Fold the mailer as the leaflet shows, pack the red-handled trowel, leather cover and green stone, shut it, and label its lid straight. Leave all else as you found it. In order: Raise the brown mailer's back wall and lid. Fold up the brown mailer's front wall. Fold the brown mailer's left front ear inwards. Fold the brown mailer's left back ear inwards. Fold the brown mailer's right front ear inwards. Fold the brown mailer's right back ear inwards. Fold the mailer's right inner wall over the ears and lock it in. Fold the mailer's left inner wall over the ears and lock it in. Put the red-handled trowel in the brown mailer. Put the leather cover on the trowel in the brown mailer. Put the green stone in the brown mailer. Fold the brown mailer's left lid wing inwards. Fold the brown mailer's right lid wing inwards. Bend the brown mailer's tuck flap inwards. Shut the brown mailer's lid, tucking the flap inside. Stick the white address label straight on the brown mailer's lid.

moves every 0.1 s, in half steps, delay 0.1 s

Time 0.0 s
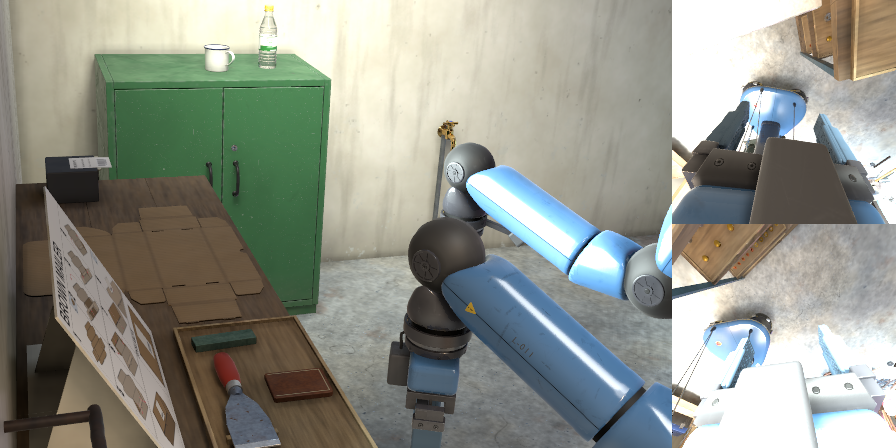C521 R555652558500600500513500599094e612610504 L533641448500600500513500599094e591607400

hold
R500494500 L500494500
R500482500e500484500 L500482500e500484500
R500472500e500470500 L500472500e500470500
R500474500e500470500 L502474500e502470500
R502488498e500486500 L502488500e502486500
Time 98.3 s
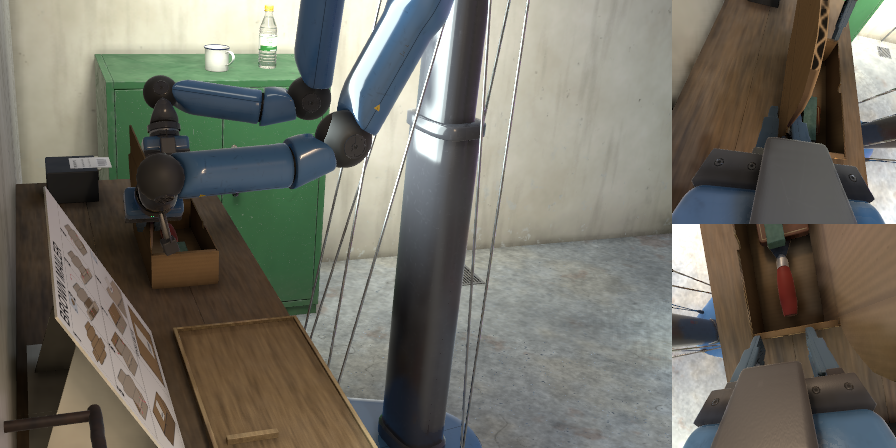C521 R422659683517586452405500468060e491610723 L423648619476564573595500531012e509600611

L494500498500498500536
hold
hold
hold
hold
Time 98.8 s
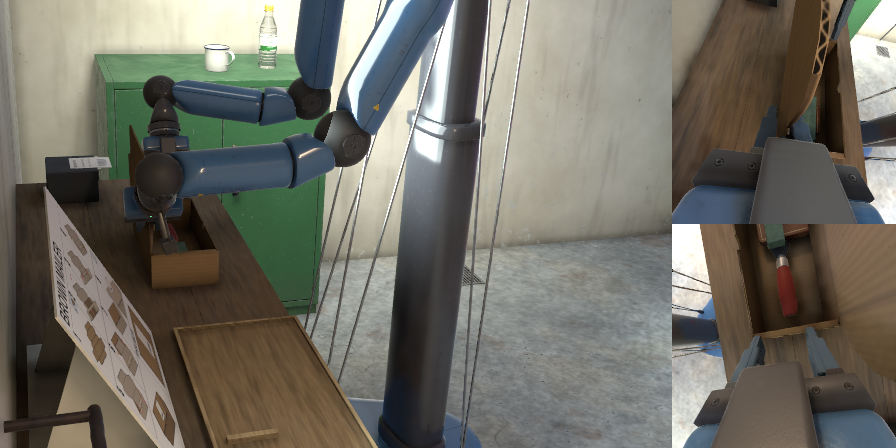C521 R422659683517586452405500468060e491610723 L423648619476564573595500531029e508600611

hold
hold
hold
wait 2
L512502480500498500500
L528502458496496500500
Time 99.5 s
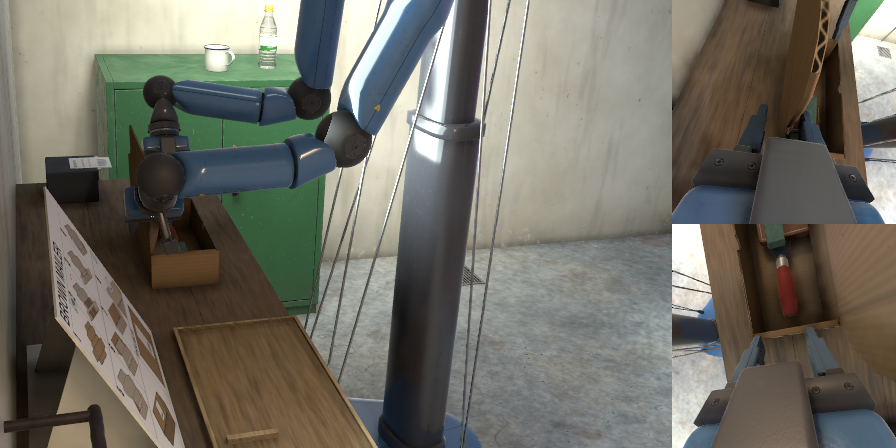C521 R422659683517586452405500468060e491610723 L423648619476564573595500532046e509600611

L528502438482498494500
L526502432470500488514
L544508460470500488500
R500514502504500502460 L568522498474500490500
R490486520504500502460 L574528529476500490500
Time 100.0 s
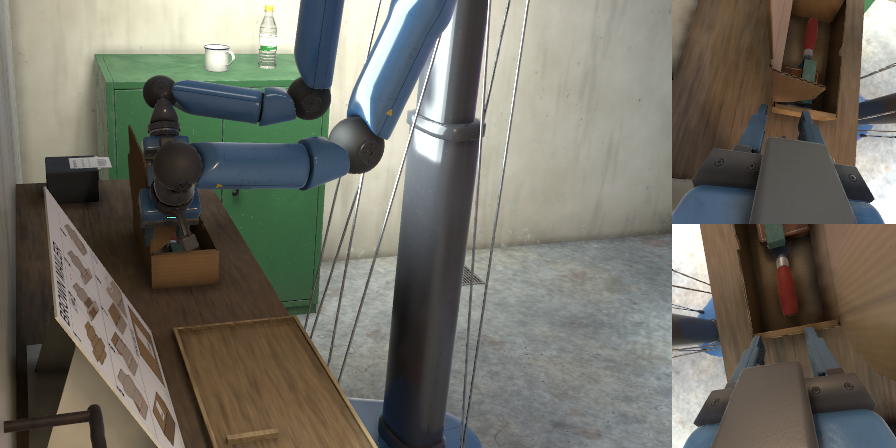C521 R422659683517586452405500468060e491610723 L435649606479579558594500533046e514602610

R472458538502502500460 L562528544478500492500
R444450544500500500500 L534534534486500496500
R424464543498498500467 L510538516
R412474535 L498538506
R410480523498500498500 L496534504
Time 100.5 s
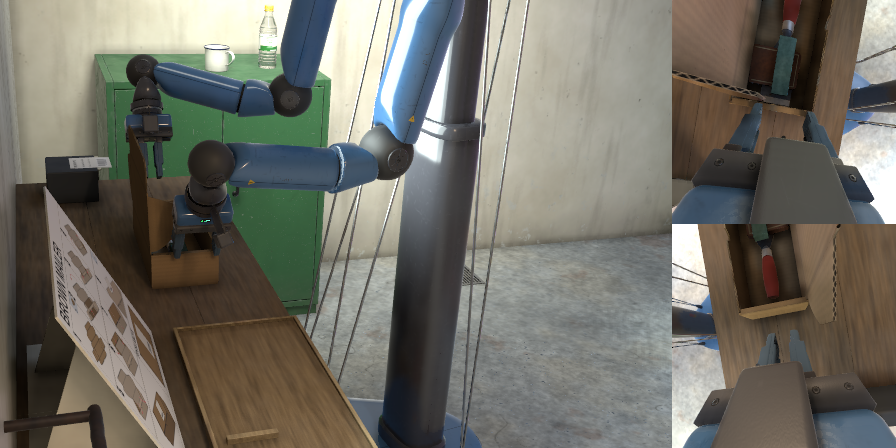C521 R408650693517586452405500468014e480609723 L446658613483587547594501534060e528608620

R414486493 L498524502
R426494463498498500500
R464498438
R502500428
R512500452
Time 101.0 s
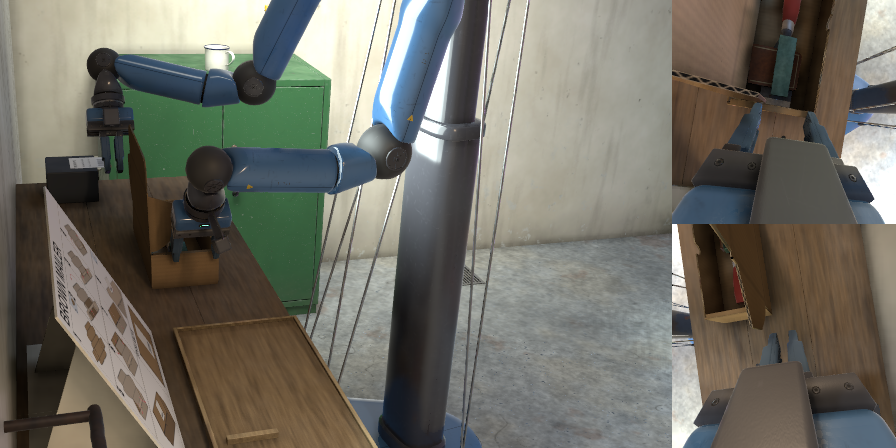C521 R392647685518585450406500466015e460603721 L445659614483586549594500533061e527607619

R504500484
hold
hold
hold
hold
